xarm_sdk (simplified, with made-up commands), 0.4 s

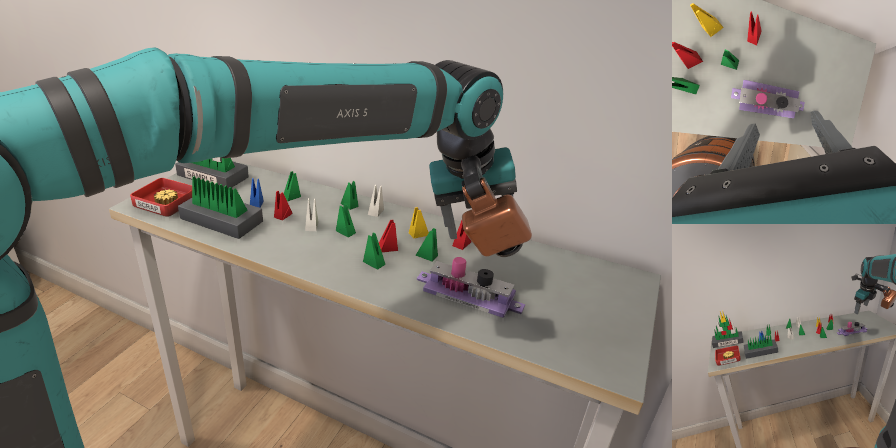R 698 -47 156, 34 -3 -94, 67 -70 26, 73. Camera 84 -456 587, 54 66 -52, 77 -63 -1
arm.set_servo_cartesian([698.2, -46.8, 155.7, 164.5, -12.5, 47.3])
arm.set_gripper_position(561)

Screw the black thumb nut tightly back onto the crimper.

arm.set_servo_cartesian([681.0, -45.2, 176.2, 151.8, -10.1, 67.8])
arm.set_gripper_position(850)
